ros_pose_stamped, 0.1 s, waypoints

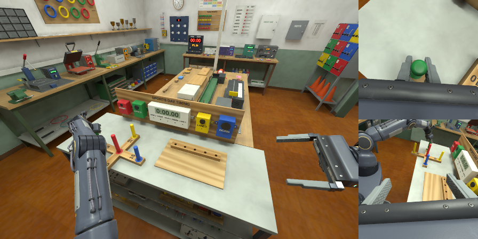R 344 -227 430, 14 93 -35, 95 -3 30, 110. L 631 685 133, 56 26 -79, 42 -91 1, 24. Base. Camera 59 17 733, 80 15 -59, 18 -98 0
right_pose: {position: {x: 0.3437, y: -0.2271, z: 0.4301}, orientation: {x: -0.528, y: -0.631, z: -0.484, w: 0.297}}
right_gripper: {position: 0.1100}
left_pose: {position: {x: 0.6307, y: 0.6845, z: 0.1333}, orientation: {x: -0.923, y: -0.206, z: -0.318, w: 0.068}}
left_gripper: {position: 0.0238}
base: {forward: 0.0000, left: 0.0000, turn_left: 0.000}

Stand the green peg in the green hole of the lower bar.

right_pose: {position: {x: 0.3439, y: -0.2269, z: 0.4301}, orientation: {x: -0.527, y: -0.631, z: -0.485, w: 0.297}}
left_pose: {position: {x: 0.6289, y: 0.6837, z: 0.1128}, orientation: {x: -0.925, y: -0.200, z: -0.317, w: 0.066}}
left_gripper: {position: 0.0000}
base: {forward: -0.0002, left: 0.0000, turn_left: -0.001}
